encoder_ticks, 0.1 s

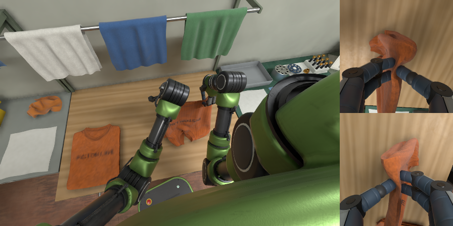R joints 30 -2 143 19 -99 162, 402 -362 1100, 7 0 -100, -100 4 -7, 3, tips 0 -9 142, 12 11 145, -12 11 145. L joints -55 24 105 -30 -94 -146, 441 -185 1098, 7 -1 -100, 98 -17 7, 1, tips 0 8 142, 12 -9 145, -12 -11 145. Torso joints 715. Base. Head -25 60. Camera 93 -31 1703, 45 -21 -87, -42 -91 0
2390,2020,3671,2265,922,3896,3,0,-9,142,12,11,145,-12,11,145,1423,2322,3245,1712,974,381,1,0,8,142,12,-9,145,-12,-11,145,715,0,0,2048,1763,2731

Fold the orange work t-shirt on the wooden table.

2395,2029,3685,2273,909,3895,0,0,8,133,12,-3,139,-12,-3,139,1418,2327,3256,1697,965,378,0,0,-8,133,12,5,139,-12,4,138,715,0,0,2048,1765,2731
